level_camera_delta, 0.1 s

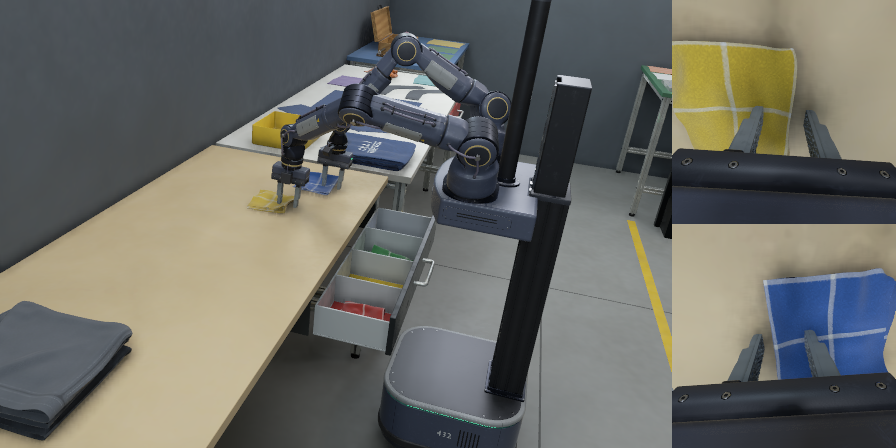R 52 813 2082, -5 100 1, -95 -5 29, 44. L -88 813 1901, -5 100 2, 96 5 -29, 44. Base. Camera 1633, 3 42 91, 100 -8 0

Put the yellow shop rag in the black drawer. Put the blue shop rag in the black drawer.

R500502501 L500502501 B500500500
